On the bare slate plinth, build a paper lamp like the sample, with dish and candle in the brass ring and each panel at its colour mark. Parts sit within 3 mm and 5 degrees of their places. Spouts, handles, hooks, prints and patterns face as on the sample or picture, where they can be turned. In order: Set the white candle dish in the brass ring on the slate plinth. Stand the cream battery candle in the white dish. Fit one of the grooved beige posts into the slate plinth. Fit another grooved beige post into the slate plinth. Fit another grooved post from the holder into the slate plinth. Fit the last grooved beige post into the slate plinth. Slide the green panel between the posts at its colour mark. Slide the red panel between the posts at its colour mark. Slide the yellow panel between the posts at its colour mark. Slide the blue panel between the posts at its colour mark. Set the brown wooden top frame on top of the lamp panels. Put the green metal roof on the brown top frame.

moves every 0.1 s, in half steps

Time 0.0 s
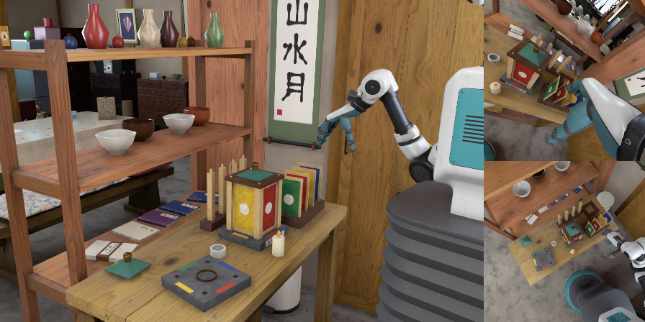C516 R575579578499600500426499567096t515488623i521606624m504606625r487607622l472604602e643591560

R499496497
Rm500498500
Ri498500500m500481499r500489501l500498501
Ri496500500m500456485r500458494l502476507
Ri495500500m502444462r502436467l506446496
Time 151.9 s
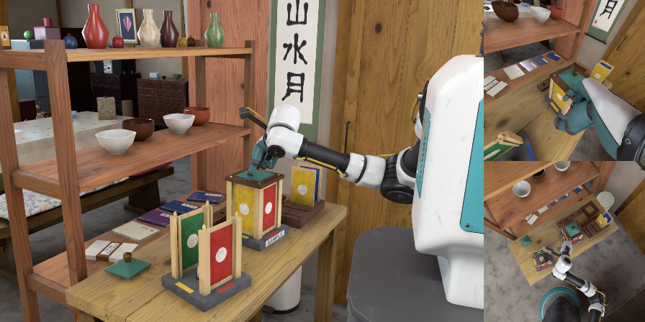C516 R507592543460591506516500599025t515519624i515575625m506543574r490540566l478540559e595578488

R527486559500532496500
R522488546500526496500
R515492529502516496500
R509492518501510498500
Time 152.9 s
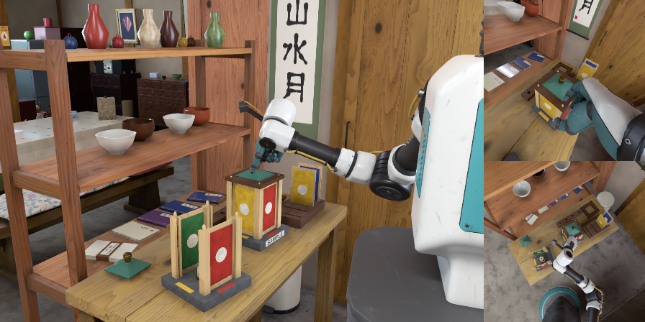C516 R512590553464592512532500595025t515519624i515575625m506543574r490540566l478540559e589576490

B497489500
B495483500
B494478500
B493472500
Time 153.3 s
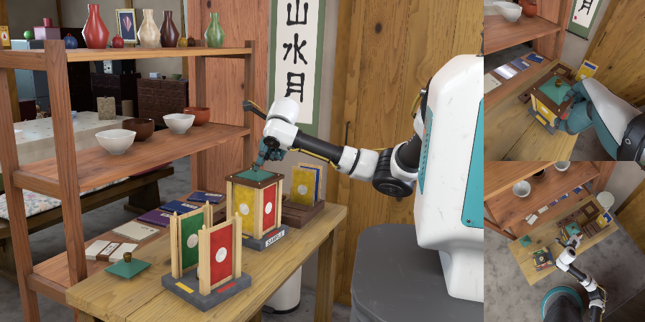C516 R515590558464592513532499595025t515519624i515575625m506543574r490540566l478540559e593576496

B492468500
B491464500
B490460500
B489458500
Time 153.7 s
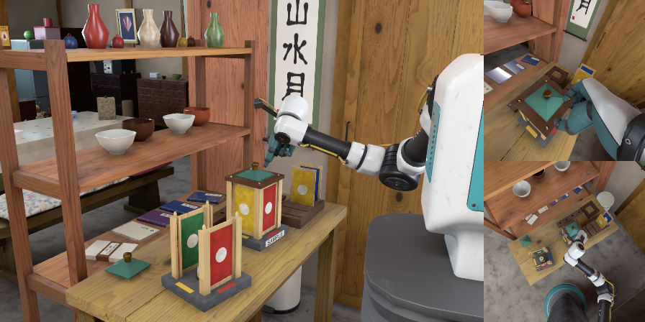C516 R523590571464592513532500595025t515519624i515575625m506543574r490540566l478540559e601576508

B489456500
B489455500
B489455500
B489457501
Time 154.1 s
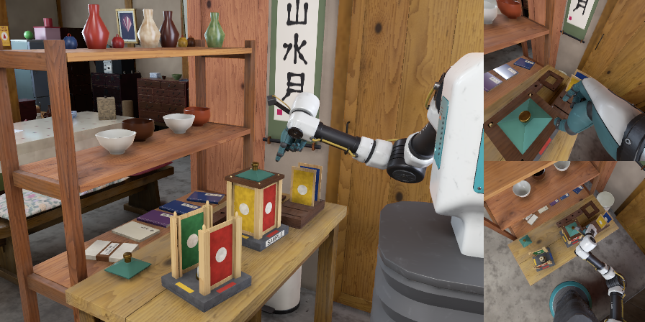C516 R534590587464592512532500595025t515519624i515575625m506543574r490540566l478540559e611576524

B489458501
B490460500
B490463500
B491467500
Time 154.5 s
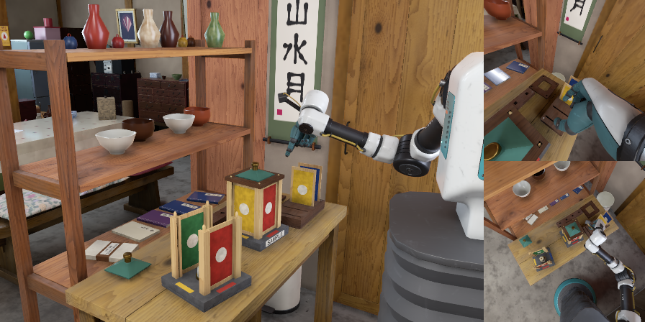C516 R543590601464592512532500595025t515519624i515575625m506543574r490540566l478540559e620576538

B492471500
B494476500
B496482500
B497488500
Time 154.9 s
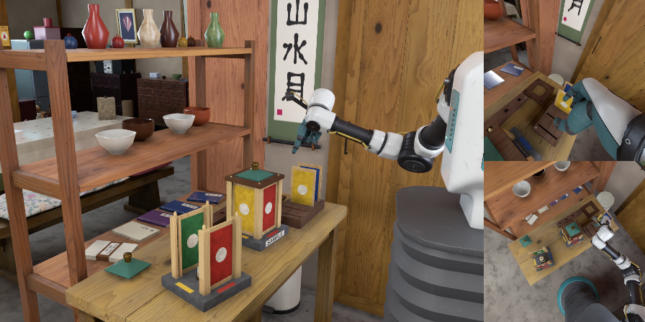C516 R549590610464592512532500595025t515519624i515575625m506543574r490540566l478540559e626576547

R495496496 B499494500
hold
hold
hold
